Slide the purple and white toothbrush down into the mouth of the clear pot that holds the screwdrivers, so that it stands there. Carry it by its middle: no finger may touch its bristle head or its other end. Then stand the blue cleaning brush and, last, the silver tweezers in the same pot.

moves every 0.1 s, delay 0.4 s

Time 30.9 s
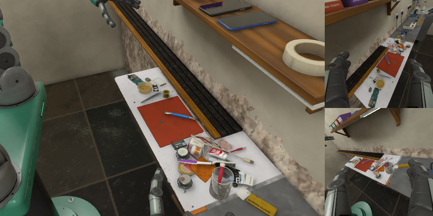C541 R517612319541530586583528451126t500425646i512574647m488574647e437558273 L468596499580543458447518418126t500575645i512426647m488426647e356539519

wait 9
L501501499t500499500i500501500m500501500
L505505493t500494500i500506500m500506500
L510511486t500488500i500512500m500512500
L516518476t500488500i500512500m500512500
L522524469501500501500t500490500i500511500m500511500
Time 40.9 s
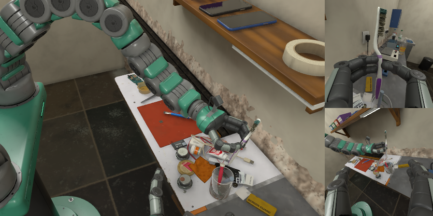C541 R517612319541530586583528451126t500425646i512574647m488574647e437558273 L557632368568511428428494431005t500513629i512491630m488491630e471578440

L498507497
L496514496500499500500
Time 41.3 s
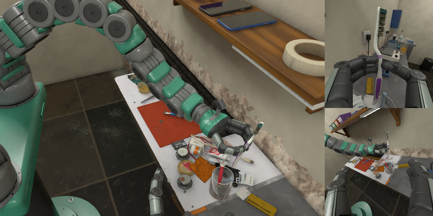C541 R517612319541530586583528451126t500425646i512574647m488574647e437558273 L559634368568510428428494431005t500513629i512491630m488491630e473582439

L496522502t500495498i500505498m500507497
L496522503
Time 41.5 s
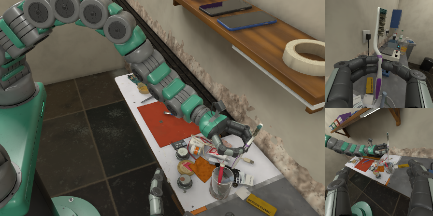C541 R517612319541530586583528451126t500425646i512574647m488574647e437558273 L559636367569510428428495431005t500513629i512491630m488491630e473583439

L497522503
L497521503
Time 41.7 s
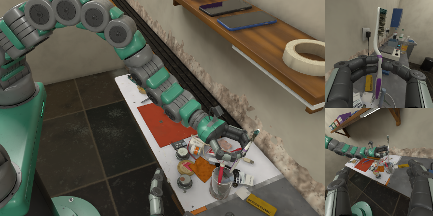C541 R517612319541530586583528451126t500425646i512574647m488574647e437558273 L558640367569510428429494430005t500513629i512491630m488491630e473585438

L497518503
L498516502
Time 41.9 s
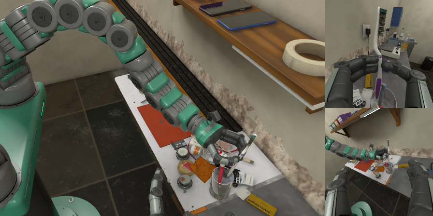C541 R517612319541530586583528451126t500425646i512574647m488574647e437558273 L557645367569510428428494430005t500513629i512491630m488491631e474589438

L498513501
L498510501
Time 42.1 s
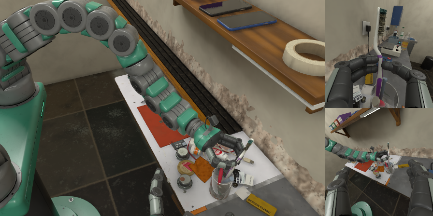C541 R517612319541530586583528451126t500425646i512574647m488574647e437558273 L556650368569510428428494430005t500513630i512492631m488491631e474592438

L499506501
hold
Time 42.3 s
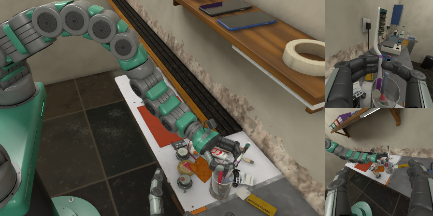C541 R517612319541530586583528451126t500425646i512574647m488574647e437558273 L556654369569510428429494430005t500513630i512492631m488491631e475596439

hold
hold
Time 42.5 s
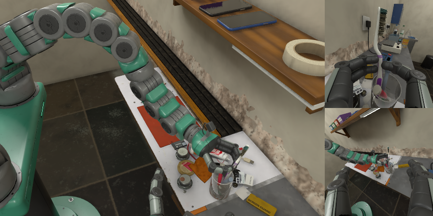C541 R517612319541530586583528451126t500425646i512574647m488574647e437558273 L555656369569510428428495430004t500513630i512492631m488491631e475598439

Lt500497499i500502499m500503498
Lt500500499i500501500m500501500
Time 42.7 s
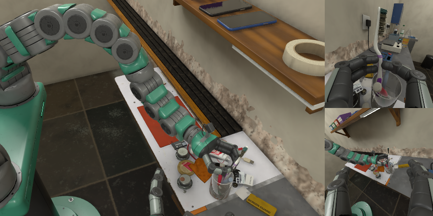C541 R517612319541530586583528451126t500425646i512574647m488574647e437558273 L555657369569510428428495430004t500513630i512492631m488491631e476599439

Lt500501500i500499500m500499500
Lt500502500i500498500m500498500
Lt500502500i500497500m500497500
